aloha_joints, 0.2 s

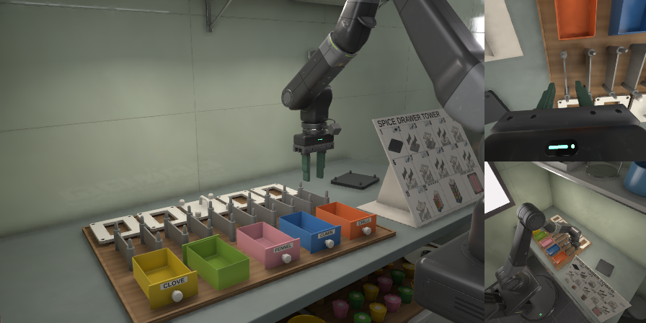R joints 2 49 81 0 51 3, 595 -83 107, 0 0 -100, 8 100 0, 40. Torso joints 515. Base. Camera -141 702 410, 78 -57 -24, -59 -80 -3
[0.031, 0.848, 1.410, -0.006, 0.883, 0.052, 0.36, 0.515, 0.000, 0.000, 0.000]

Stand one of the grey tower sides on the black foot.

[0.032, 0.906, 1.420, -0.006, 0.813, 0.052, 0.36, 0.515, 0.000, 0.000, 0.000]
